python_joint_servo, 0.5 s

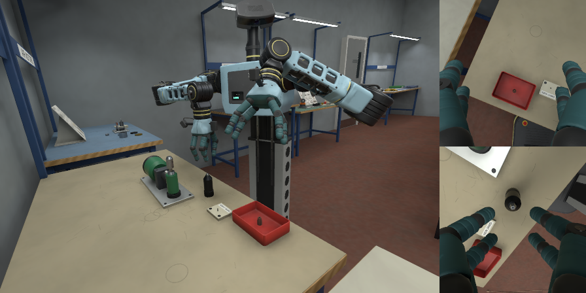R joints 82 16 -87 97 82 -92 -113, 417 10 161, 0 0 -100, -97 -24 0, 40, tips 19 -28 131, 19 28 131, -19 28 131, -19 -28 131. L joints 45 57 -29 126 -127 100 -41, 505 267 281, 55 4 -83, 7 -100 0, 112, tips 19 66 131, 19 -66 131, -19 -66 131, -19 66 131. Torso joints 725. Base. Camera 948 521 399, -74 -62 -27, -63 78 -6
right.servo_j([1.424, 0.285, -1.512, 1.700, 1.434, -1.605, -1.974])
right.gripper.move(0.040)
right.move_thumb(0.019, -0.028, 0.131)
right.move_index(0.019, 0.028, 0.131)
right.move_middle(-0.019, 0.028, 0.131)
right.move_ring(-0.019, -0.028, 0.131)
left.servo_j([0.790, 0.986, -0.509, 2.201, -2.214, 1.738, -0.719])
left.gripper.move(0.112)
left.move_thumb(0.019, 0.066, 0.131)
left.move_index(0.019, -0.066, 0.131)
left.move_middle(-0.019, -0.066, 0.131)
left.move_ring(-0.019, 0.066, 0.131)
torso.move(0.725)
base.move(0.000, 0.000, 0.000)

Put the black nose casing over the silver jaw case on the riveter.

right.servo_j([1.414, 0.282, -1.547, 1.694, 1.416, -1.568, -2.346])
right.move_ring(-0.019, -0.028, 0.130)
